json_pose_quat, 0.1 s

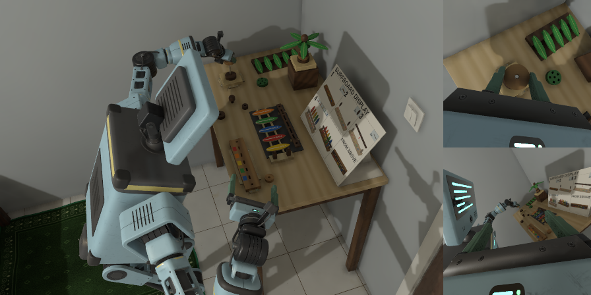R 361 -278 436, 33 94 -7, 86 -33 -39, 110. L 531 711 133, 45 44 -78, 71 -71 1, 48. Base. Camera 191 -958 1379, 9 66 -74, 96 -25 -10
{"right": {"position": [0.361, -0.278, 0.436], "rotation": [0.499, -0.668, -0.297, -0.465], "gripper": 0.110}, "left": {"position": [0.531, 0.711, 0.133], "rotation": [0.124, -0.870, -0.362, -0.310], "gripper": 0.048}, "base": [0.000, 0.000, 0.000]}

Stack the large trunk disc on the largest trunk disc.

{"right": {"rotation": [0.499, -0.669, -0.296, -0.464]}, "left": {"position": [0.531, 0.711, 0.100], "gripper": 0.039}}
